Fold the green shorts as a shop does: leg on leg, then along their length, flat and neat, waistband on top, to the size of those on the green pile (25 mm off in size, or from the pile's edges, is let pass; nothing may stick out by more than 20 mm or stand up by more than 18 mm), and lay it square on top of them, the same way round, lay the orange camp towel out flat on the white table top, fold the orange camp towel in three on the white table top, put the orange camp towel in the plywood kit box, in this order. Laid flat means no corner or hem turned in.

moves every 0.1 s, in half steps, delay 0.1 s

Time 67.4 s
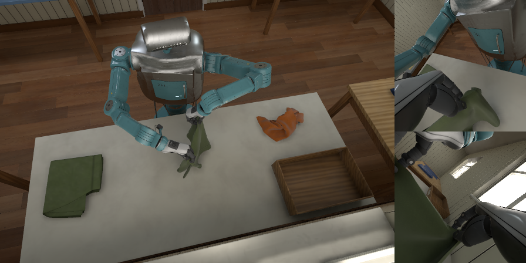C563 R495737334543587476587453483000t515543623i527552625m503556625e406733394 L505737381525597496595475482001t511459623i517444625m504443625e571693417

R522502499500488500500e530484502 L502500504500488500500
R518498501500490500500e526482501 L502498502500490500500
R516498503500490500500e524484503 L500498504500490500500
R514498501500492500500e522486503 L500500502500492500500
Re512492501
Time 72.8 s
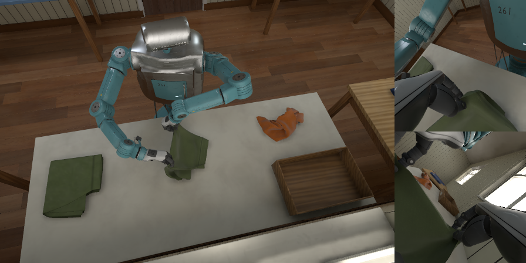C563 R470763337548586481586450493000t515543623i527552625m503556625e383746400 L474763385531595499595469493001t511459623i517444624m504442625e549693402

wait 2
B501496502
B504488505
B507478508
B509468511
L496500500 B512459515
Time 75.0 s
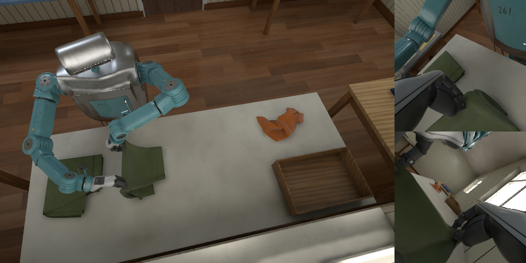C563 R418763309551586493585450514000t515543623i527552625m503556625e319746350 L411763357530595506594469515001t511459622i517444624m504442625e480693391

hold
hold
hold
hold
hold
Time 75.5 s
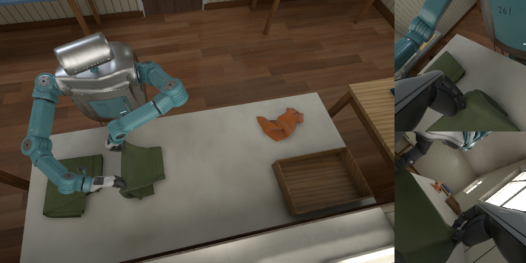C563 R418763309551586493585450514000t515543623i527552625m503556625e318746349 L410763356530595506594469515001t511459622i517444624m504442625e478693390

hold
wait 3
B500492500
B500479500
B500466501
B500455501
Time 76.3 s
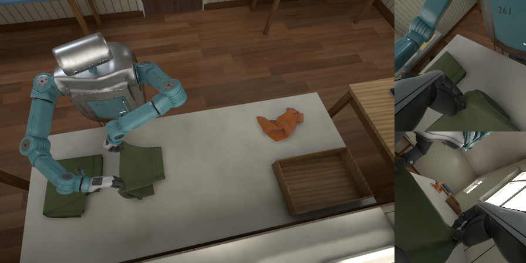C563 R415763308551586493586450514000t515543623i527552625m503556625e314746348 L407763356530595506594470515001t510459622i517444624m504442625e474693390

B500446501
B500441501
B500440501
B500442501
B500447501
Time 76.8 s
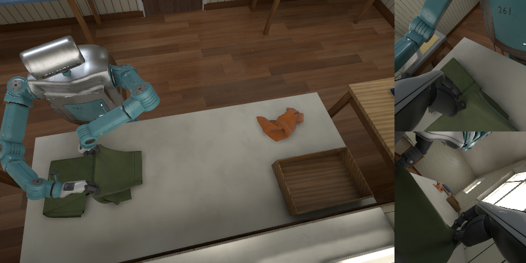C563 R385763302551586493585450514000t515543623i527552625m503556625e286746342 L377763350530595506594469516001t511459622i517444624m504442625e446693384

B500454501
B500465500
B500478500
B500491500
hold
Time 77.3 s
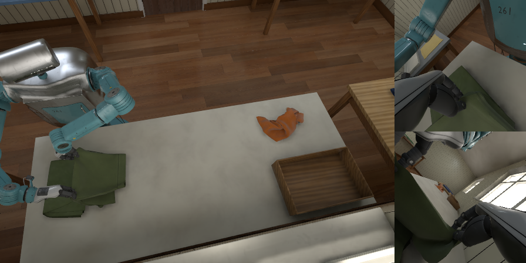C563 R363763297552585493585450514000t515543623i527552625m503556625e264746337 L355763345530595506594469516001t510459622i517444624m504442625e423693379

hold
hold
hold
hold
hold
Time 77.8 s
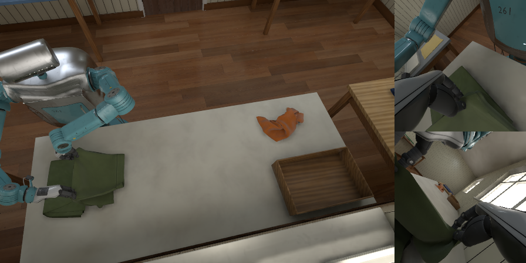C563 R363763297551586493585450514000t515543623i527552625m503556625e264746337 L355763345530595506594469516001t510459622i517444624m504442625e423693379

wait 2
R496502500 L496500500
R492502498 L490502497
R484504497 L484504497
R478506495502500498500 L478506497500500498500
R470510494 L470510494
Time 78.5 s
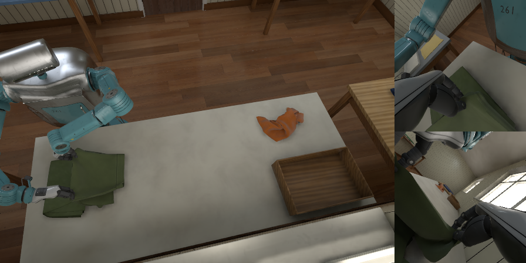C563 R361764297551586493585450514000t515543623i527552625m503556625e262746338 L353763345530595506594469516001t510459622i517444624m504442625e422693378

R464512492502498498500 L464512494500500498500
R460514492 L460514492500500496500
R458516492502498498500 L456516492
R457518490 L456518492500500498500e451498479
R458520492502498498500 L456518492500500498500e451498481
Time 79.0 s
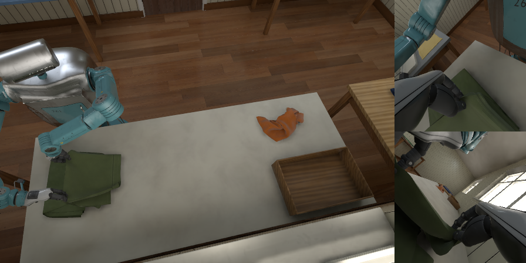C563 R351767295553585496584448514000t515543623i527552625m503556625e256750339 L343767343533594507593467516001t510459622i517444624m504442625e412694373

R460520492502498498500 L458518494500500498500e457506482
R460520492502498496500 L460520494500500498500
R462522492 L462522492500500498500
R464522492502500498500 L462522494500500496500
R464524492504500498500 L464522494
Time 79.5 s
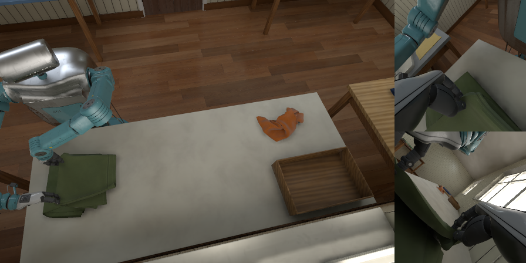C563 R341773293555583497583446514000t515543623i527552625m503556625e251754342 L333773341535593507592464515001t510459622i517444624m504442625e401696368

R464524492502498498500 L464524494500500498500
R466526494502498498500 L466526494500500498500
R468526494502498498500e490504505 L466526494500500496500
R468526494502498498500 L468526494e469532486
R468528494502498498500 L468526494500500498500e475544485
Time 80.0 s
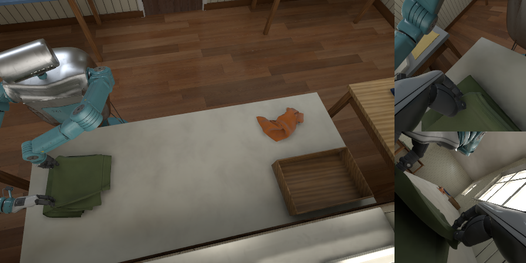C563 R332780291557582500581444514000t515543623i527552625m503556625e248756344 L324779339538592508591461515001t510459622i517444624m504442625e390701364

R470532494 L470530494500498498500e479546487
R472528492502500498500 L472530496e475542489
R474528495502500498500 L474528497500500498500e478544491
R478526497502498498500 L478524497e480544491
R482522497 L482522497500500498500e484536495
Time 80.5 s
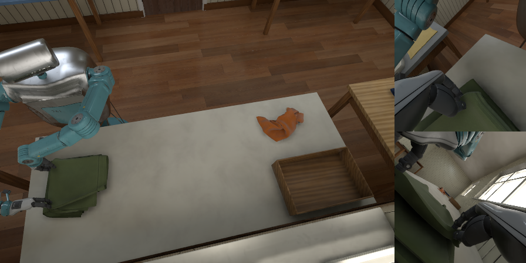C563 R325787290558581502580442513000t515543623i527552625m503556625e247759345 L317787338540591509590459515001t510459622i517444624m504442625e384713361

R488518497 L484516497498500498500e484526497
R490512497502500500500 L490512497e490520497
R492510500 L494510500e496518498
R496504498500500500500 L496504500
hold
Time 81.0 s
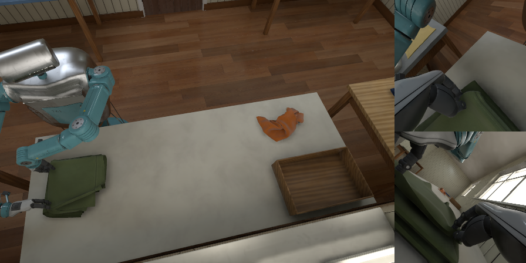C563 R322791290559581504580441513000t515543623i527552625m503556625e247760345 L314790337541591508589458516001t511459622i517444624m504442625e381720360

R500502500
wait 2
R496502500 L498502500
R494502500 L494502500e494514498
R490502499 L490502499e492520498
R486502497 L488502499e490520497
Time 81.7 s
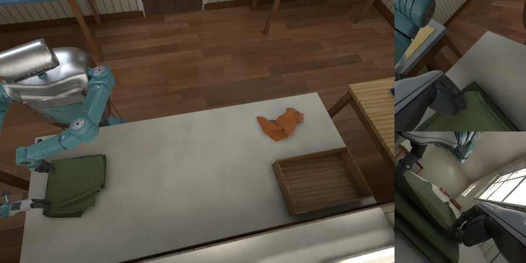C563 R322791290559581503580441513000t515543623i527552625m503556625e247760346 L313791337541591508589458516001t511459622i517444624m504442625e381721360

R484502497 L486502499e490516499
R486502497 L486502499e488516499
R486502499 L486502499e486516499
R486502499 L486502499e490516501
R486502499 L486502499e490516501
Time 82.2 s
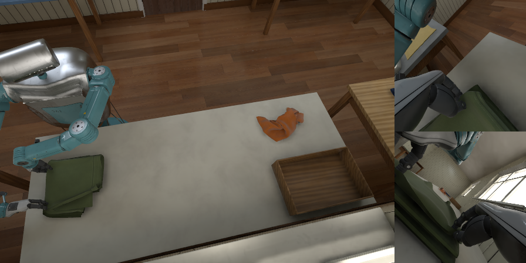C563 R318791289559581503580441513000t515543623i527552625m503556625e246760346 L310791337541591508589458516001t511459622i517444624m504442626e378725360

R486502499 L486502499e488516501
R488502499 L488502499e488516499
R490500497 L492502500e492514500
hold
hold
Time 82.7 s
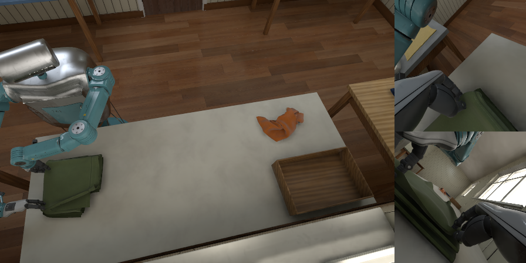C563 R315792289559581503580441513000t515543623i527552625m503556625e244760346 L308791337541591508589458516001t511459622i517444624m504442626e376729360

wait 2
Rt503524488i493486493m501491496 Lt507476489i503517493m500510495
Rt502513495i493493497m501495498 L498500500t506487495i504510496m500507497e500510500
Rt501499500i494501500m501499500 Lt505499501i503503500m500503499e500512500
Rt501494501i496504500m501501500 Lt503504502i502500501m500501500
R500500500t502494501i498503500 Lt503504501m500502499
